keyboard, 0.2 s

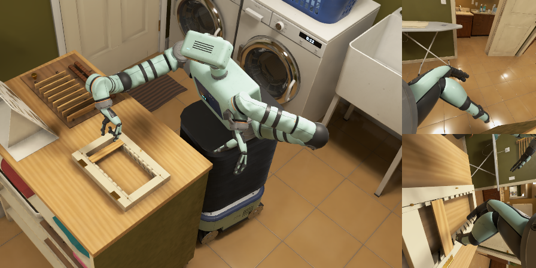R -221 1394 1220, -25 89 -39, 89 5 -46, 25, tips 13 13 104, 13 65 106, 5 37 63. L 208 1249 1012, -59 69 -41, -73 -25 63, 81, tips 13 10 103, 18 -89 104, 3 -89 105. Base. Camera 1505, 7 74 67, 100 -10 0

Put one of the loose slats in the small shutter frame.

R> a2 f11 s2 k1 e5 l1
